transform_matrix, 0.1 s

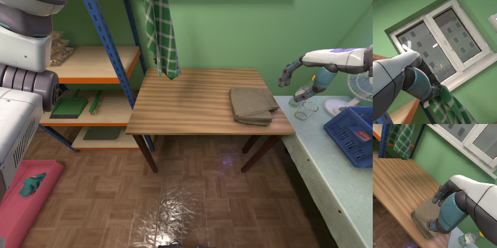R 586 -359 1106, 17 5 -98, 93 33 18, 50, tips 21 23 153, 30 93 155, 6 94 155. L 826 122 1474, 71 -15 -69, -68 15 -72, 0, tips 22 -45 154, 30 -65 155, 9 -64 155. Base. Head 0 52. Camera 209 2 1386, 62 0 -78, 0 -100 0
right matrix: -0.334 0.927 0.169 0.586 0.942 0.330 0.054 -0.359 -0.006 0.178 -0.984 1.106; gripper: 0.050; thumb: 0.021 0.023 0.153; index: 0.030 0.093 0.155; middle: 0.006 0.094 0.155
left matrix: -0.214 -0.676 0.705 0.826 -0.977 0.152 -0.150 0.122 -0.006 -0.721 -0.693 1.474; gripper: 0.000; thumb: 0.022 -0.045 0.154; index: 0.030 -0.065 0.155; middle: 0.009 -0.064 0.155
base: 0.000 0.000 0.000
head: 0.001 0.899

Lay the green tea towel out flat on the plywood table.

right matrix: -0.335 0.927 0.167 0.588 0.942 0.330 0.056 -0.361 -0.003 0.176 -0.984 1.105; thumb: 0.021 0.022 0.153
left matrix: -0.214 -0.677 0.704 0.828 -0.977 0.154 -0.149 0.119 -0.007 -0.720 -0.694 1.472; thumb: 0.026 -0.084 0.136; index: 0.028 -0.040 0.143; middle: 0.007 -0.049 0.147
base: 0.001 -0.001 0.000
